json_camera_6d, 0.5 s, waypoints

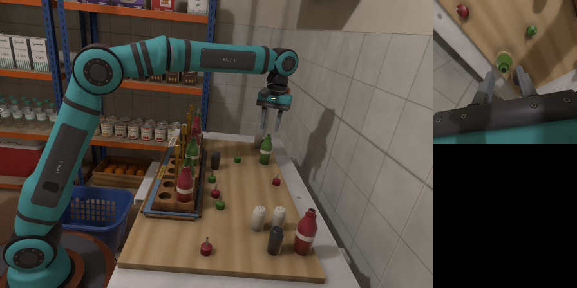R 189 -62 974, -10 92 39, -92 -24 32, 40. Camera 472, 9 -91 -39
{"arm": {"position": [0.189, -0.062, 0.974], "rotation": [-0.389, 0.322, -0.863, -0.916, -0.237, 0.324], "gripper": 0.040}}

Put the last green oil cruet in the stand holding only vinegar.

{"arm": {"position": [0.190, -0.035, 0.988], "rotation": [-0.374, 0.333, -0.866, -0.922, -0.232, 0.309], "gripper": 0.040}}
